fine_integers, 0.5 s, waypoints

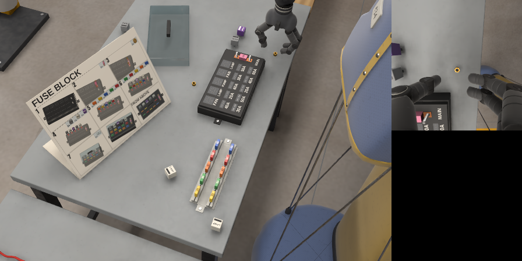R 286 -525 55, 0 0 -100, -94 33 0, 55, tips 0 -46 174, 15 32 161, -15 32 161. Base. Camera 462 737 1251, 6 -58 -81, -99 -10 0
28570,-52510,5466,18182,-25607,-21,5543,0,-4617,17364,1517,3157,16071,-1517,3194,16073,0,0,0

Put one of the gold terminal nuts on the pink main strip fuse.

28456,-52552,3825,18068,-25698,-18,2693,0,-2853,15889,1517,1978,15984,-1517,2028,16000,-4,-2,-3
